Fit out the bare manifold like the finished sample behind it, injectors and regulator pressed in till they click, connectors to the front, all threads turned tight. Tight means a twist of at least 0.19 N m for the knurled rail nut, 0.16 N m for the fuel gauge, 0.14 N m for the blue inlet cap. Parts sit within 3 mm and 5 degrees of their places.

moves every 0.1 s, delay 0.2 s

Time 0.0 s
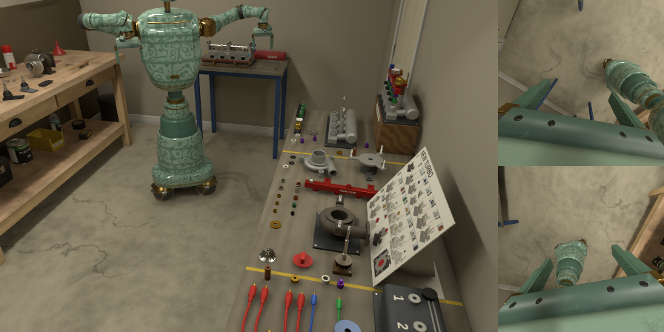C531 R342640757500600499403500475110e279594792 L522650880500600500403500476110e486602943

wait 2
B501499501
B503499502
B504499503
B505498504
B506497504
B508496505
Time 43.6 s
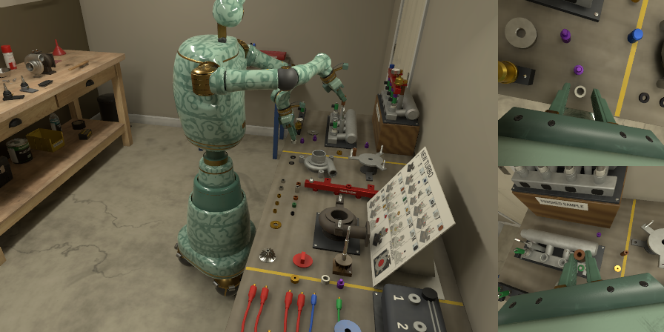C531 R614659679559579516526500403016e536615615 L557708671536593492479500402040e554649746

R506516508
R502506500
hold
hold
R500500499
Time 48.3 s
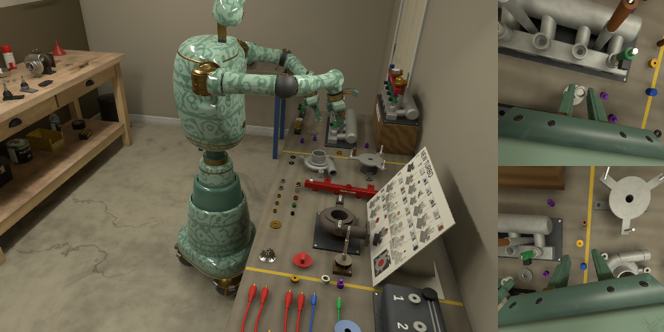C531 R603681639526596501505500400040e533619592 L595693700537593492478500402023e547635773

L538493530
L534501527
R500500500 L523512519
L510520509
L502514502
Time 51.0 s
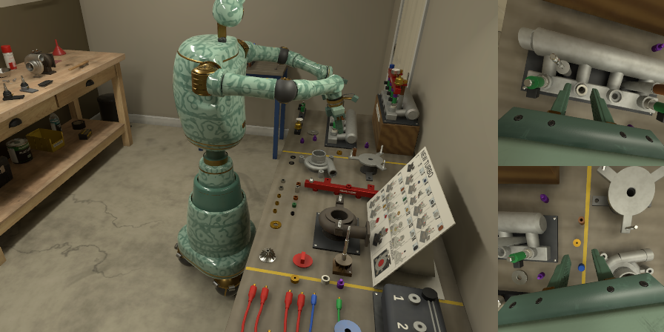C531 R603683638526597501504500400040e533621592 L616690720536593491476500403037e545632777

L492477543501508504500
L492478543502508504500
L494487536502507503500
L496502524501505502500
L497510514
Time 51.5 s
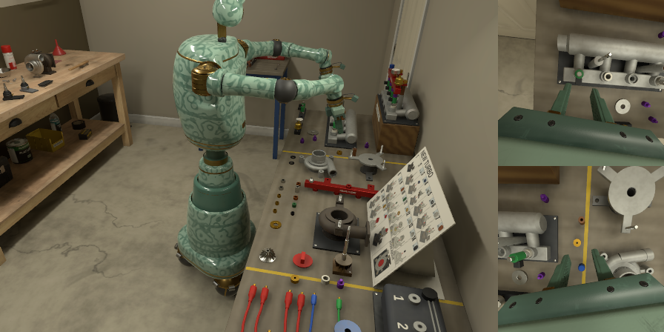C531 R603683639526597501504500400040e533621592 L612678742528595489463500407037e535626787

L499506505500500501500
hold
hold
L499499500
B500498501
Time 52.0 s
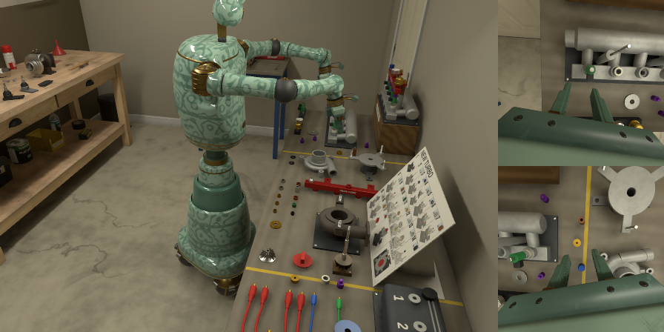C531 R603683639526597501504500400040e533621592 L612681745527596488461500408037e534626788

B501493502
B502485504
B502477506
B503469508
B504462510
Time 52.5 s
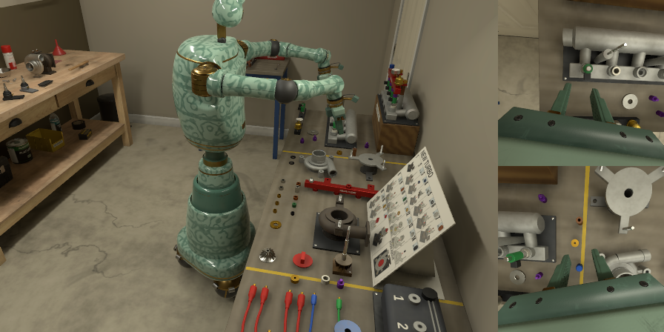C531 R603683635526597501506500400040e534621587 L610681741527596489462500407037e532626783

B505455513
B506449514
B506444515
B506440516
B507436518
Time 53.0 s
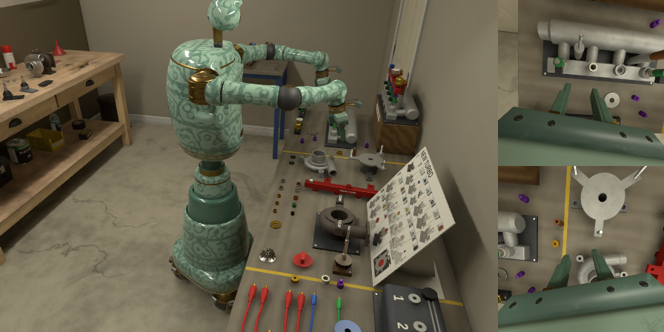C531 R601683616526597503510500401040e535621565 L604681723527596490467500406037e524626761

B508433519
B508431519
B508430519
B508430519
B508431519
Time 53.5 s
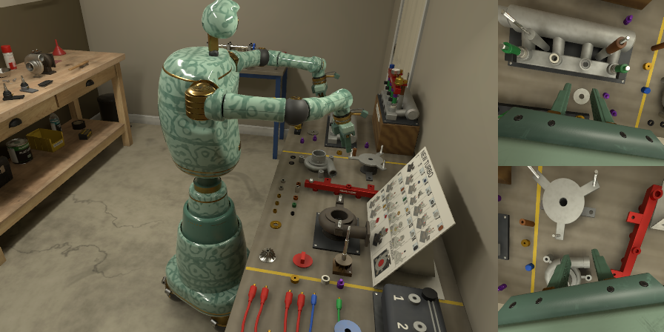C531 R601683589526597505517500402040e539621534 L596681696528596492473500404037e514626729

B508432519
B508434518
B507438517
B506443516
B506448515
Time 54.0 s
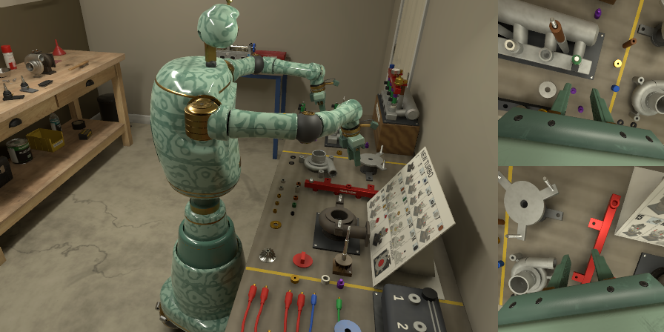C531 R603683563525597507524500403040e545621503 L591681669528596494480500402037e506626696

B505454513
B504460511
B503467509
B503474507
B502482505
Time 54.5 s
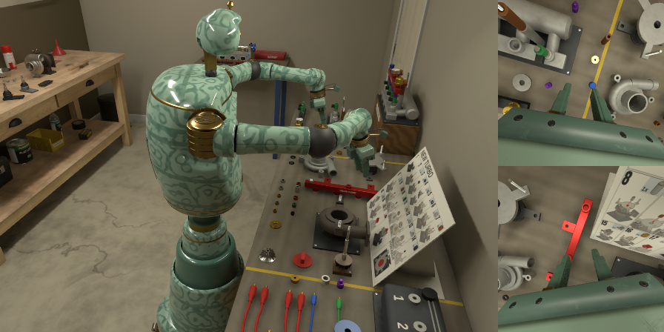C531 R606683546525597508529500404040e550621483 L588681651529596496485500401037e502626674

B501490502
hold
hold
hold
hold
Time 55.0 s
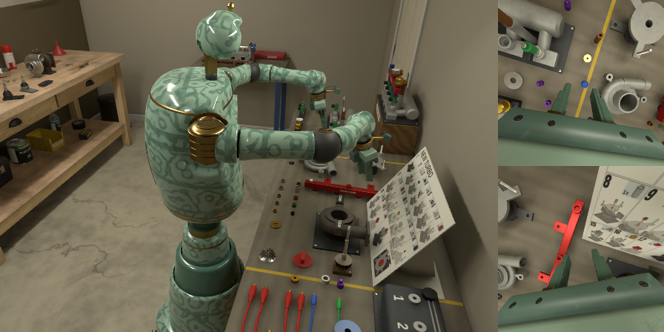C531 R606683542525597508530500404040e551621479 L588681647529596496486500401037e502626670

hold
R493495487
R485491473
R479488461
R476487455
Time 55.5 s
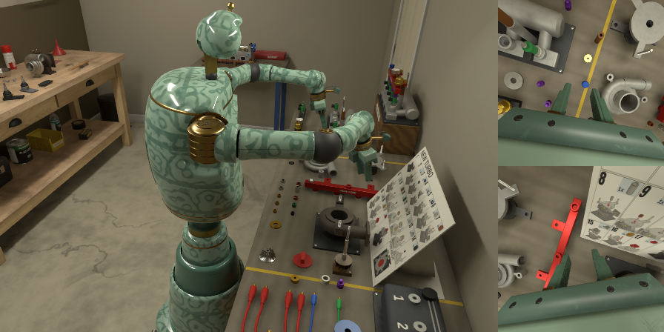C531 R603682537525597508530500404040e551619472 L588681648529596496486500401037e502626670

R474489453
R473491452
R472495452500501501500
R471499452500502501500
R470504452499503501500
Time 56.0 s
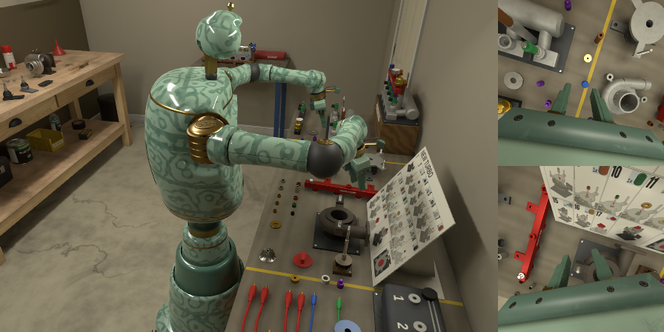C531 R590677512526596508529500404040e543614443 L588681647529596496486500401037e502626670

R470508453499503501500e470506457
R470511455500503501500
R470512455500504501500
R469512454499504501500
R470512455499503500500
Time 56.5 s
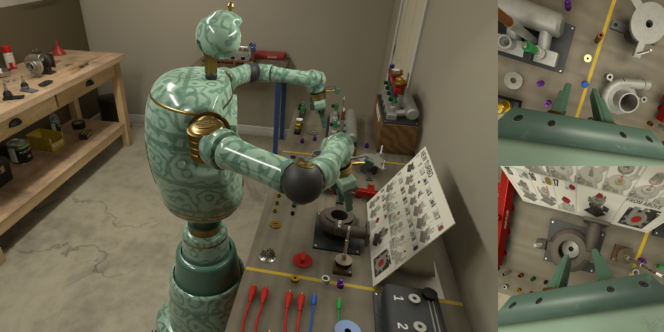C531 R574681487525596507523501403040e525617420 L588681647529596496486500401037e502626670

R470512456500503500500
R471513456500504501500
R474518456500505501500
R478524457500505500500
R488532461499506500500
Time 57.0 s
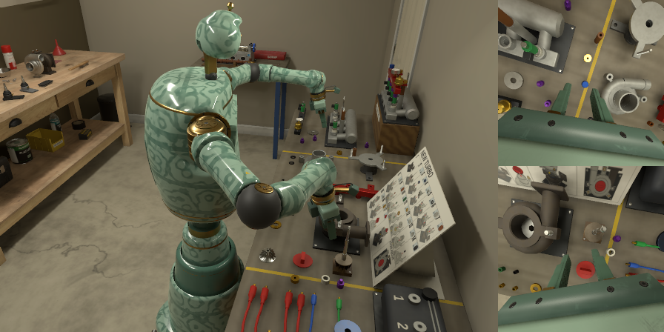C531 R558689463526597505517501401040e500620405 L588681647529596496486500401037e502626670

R497538467499507500500
R504536477500507501500
R507529485500505500500
R505515494499503500500
R501504499
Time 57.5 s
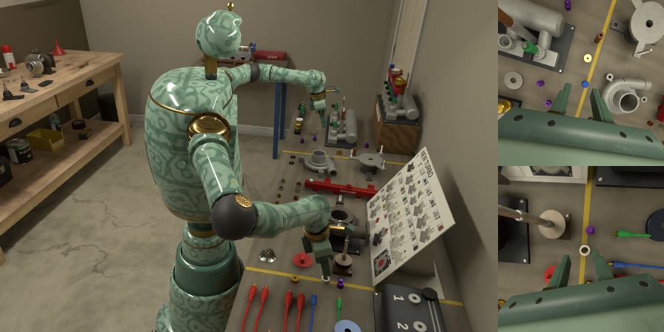C531 R557707447526597502506500400040e493623403 L588681647529596496486500401037e502626670

R500500500
hold
hold
R500505500
R499510500
R499512499
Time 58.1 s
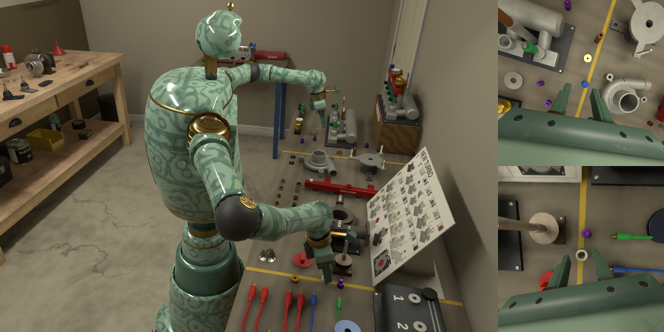C531 R558709447525597501504500400040e495624403 L588681647529596496486500401037e502626670

R499510499501500499500
R499506500
R500501500500500500500
R500499500
hold
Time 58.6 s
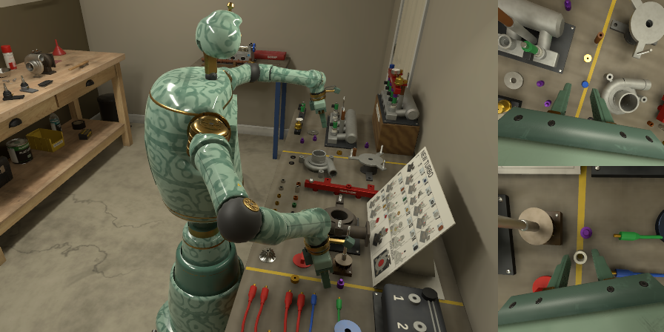C531 R557714446526597501504500400040e496625404 L588681647529596496486500401037e502626670

R500500500500500500460
hold
hold
hold
R499497500
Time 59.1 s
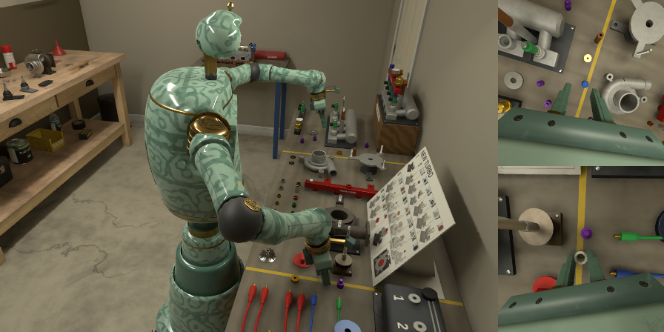C531 R558714446526597501504500400022e496625404 L588681647529596496486500401037e502626670

R500487500
R500474500
R500463501
R500456505500502500500
R502459516500505500500
R503465528500509500500
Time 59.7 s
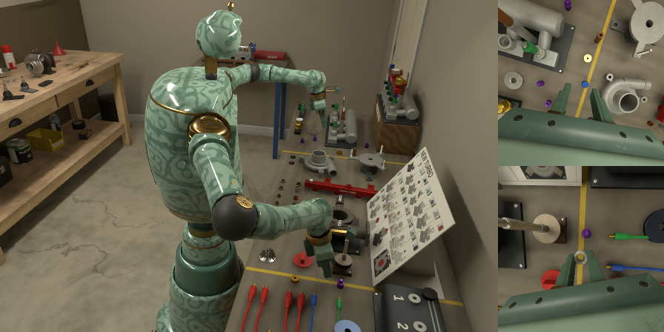C531 R558701447526597501504500400022e491622402 L588681647529596496486500401037e502626670

R505475537500512500500e534493511
R508482542500514500500
R514485542500515500500
R519485539500515500500
R527485534500515500500
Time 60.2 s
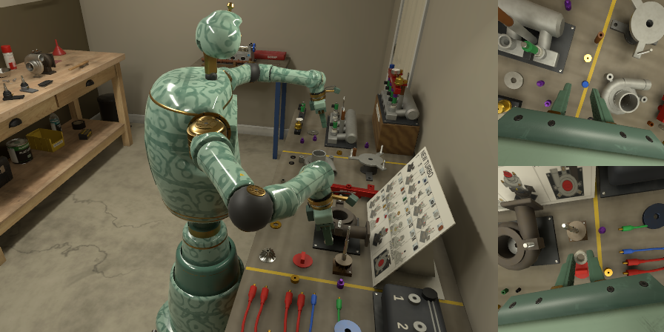C531 R561686464526597496483500401022e509618409 L588681647529596496486500401037e502626670

R534486528500515500500
R538486524500514500500
R537489520500513499500
R527500514500510499500
R515510508500506499500
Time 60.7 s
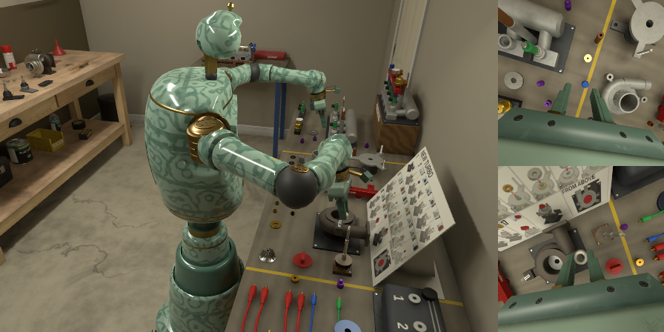C531 R578678481523597489456500410022e531615426 L588681647529596496486500401037e502626670

R507510502
hold
R499500500
hold
hold
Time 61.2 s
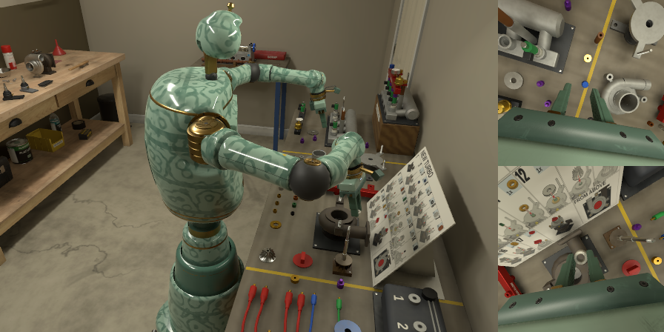C531 R584681484523597487449500414022e534617430 L588681647529596496486500401037e502626670

hold
B501503501
B502510502
B505520505
B507531508
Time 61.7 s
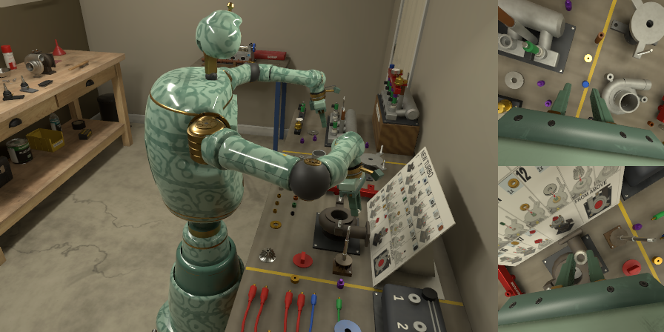C531 R584681485523597487450500414022e535617432 L588681649529596496486500401037e502626672

B509541510
B511549512
B512555514
B513558515
B513560515
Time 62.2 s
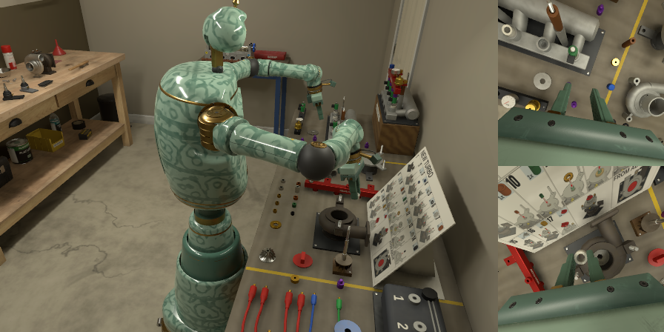C531 R591681514523597488453500412022e543617458 L587681678529596497490500401037e500626697

B513559514
B513557514
B512553513
B510546512
B508537509
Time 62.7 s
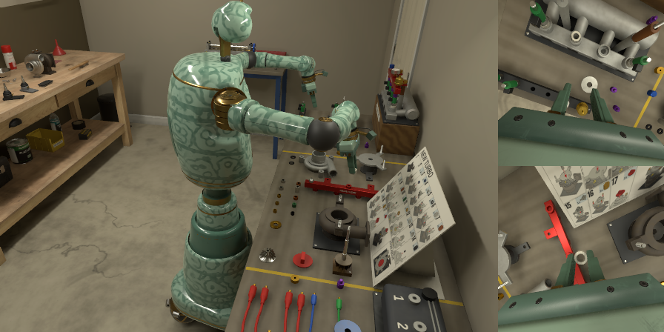C531 R598681554524596489458500409022e553617495 L585681717529596498495500400037e497626730

B506527507
B504517504
B502508502
B503508502
B506516505
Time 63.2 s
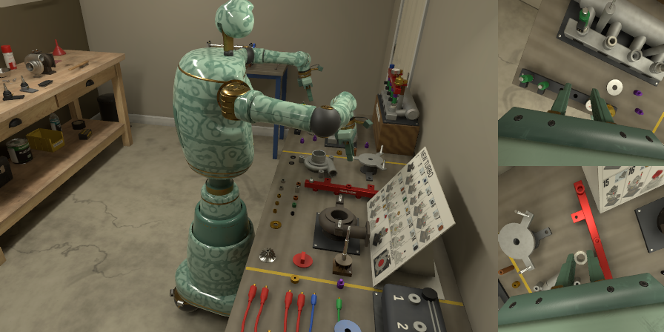C531 R600681570524596489460500408022e557617510 L584681733529596499498500400037e496626745

B510528508
B514539510
B517548512
B519555514
B521559516
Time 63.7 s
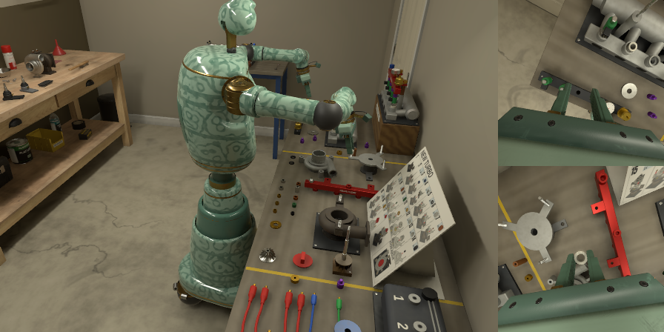C531 R604681592524597491463500407022e563617531 L583681754529596500501500400037e495626763

B522561516
B521560516
B520557515
B518551514
B516544512
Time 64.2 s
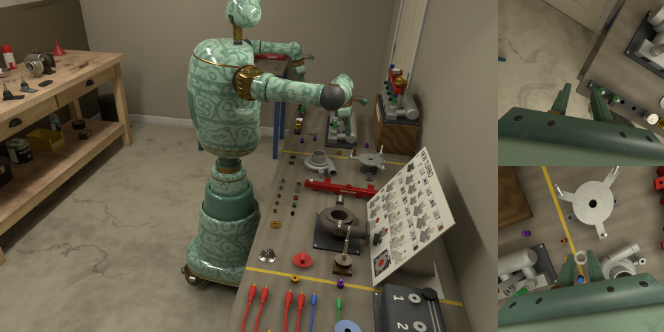C531 R611681634525597492469500405022e574617570 L580681795529596502507500400037e491626798

B513536510
B509525507
B505513503
hold
hold
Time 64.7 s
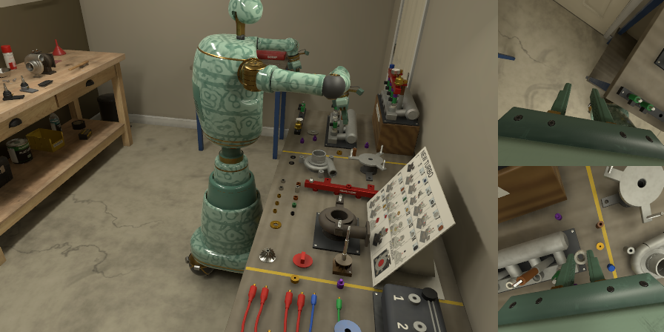C531 R613681657525596492472500404022e578617592 L578682816529596502510499400037e489626816

hold
hold
hold
hold
hold
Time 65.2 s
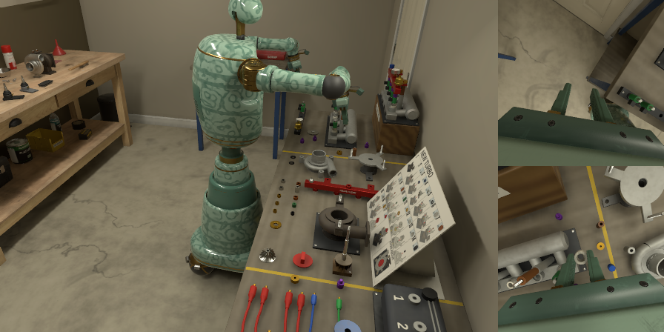C531 R614681656525596493472500404022e578617591 L578681816529596503510500400037e489626816

hold
hold
R498485502 L500499489500502500500
R496473506500501500500 L501499475500505500500
R486483520500503500500 L502505461500508501500
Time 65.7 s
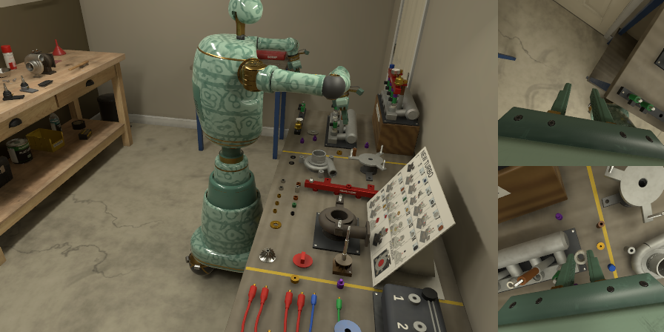C531 R613679656525596493472500404022e578616591 L578681814529596502509500400037e489626816

R477501535500505500500 L503513452500510501500
R477511545499506500500 L504517449500511501500
R483514548500506500500 L504517448500511501500
R495516549501507500500 L504516447500510501500
R508516548501507500500 L503516449500510501500
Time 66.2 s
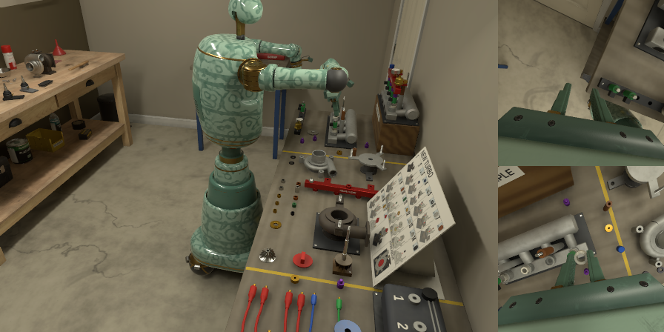C531 R604678675524596490463499407022e584615609 L580687789527596498491501400037e496630814

R516519546501506500500 L502516459499509501500
R519522541501505499500 L501515472499506501500
R514526526e496522529 L500509486
R507527512e497522516
R503517503501500500500
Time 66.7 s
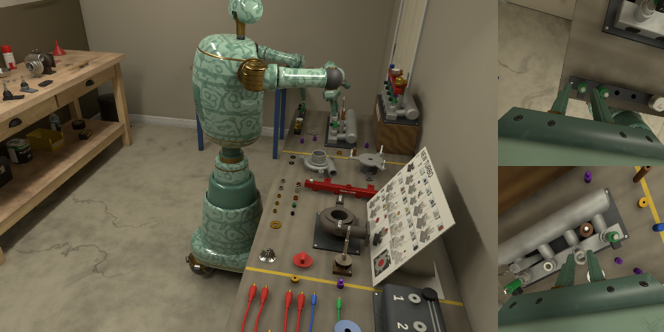C531 R611690697523597487454499411022e584624634 L581695770525597494478500402037e504636810

L500499500
R500500499
hold
hold
hold
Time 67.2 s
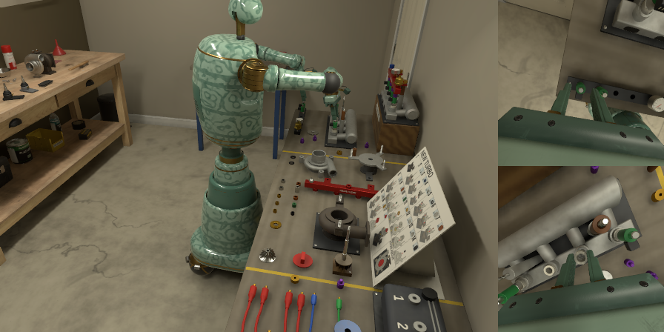C531 R611694698523597488454500411022e584627635 L581695770525597494478500402037e504636810

R500507499
R499514499
R499516499
R499514500
R499508500
hold
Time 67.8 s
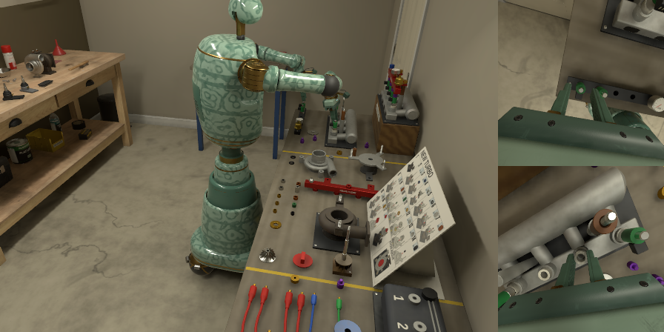C531 R611700698523597488454500411022e583631635 L581695770525597494478500402037e504636810

hold
R500499499500500500515 L499511499
L498522499
R500499500 L497526499
L498523499
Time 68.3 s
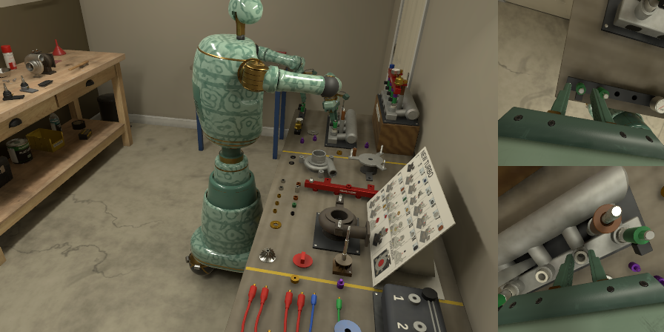C531 R611701698523597488454500411037e583631635 L581700770525597494478500402037e504638809

L499514499
L499504499
hold
L499499500501501500500
L500499500501501500463
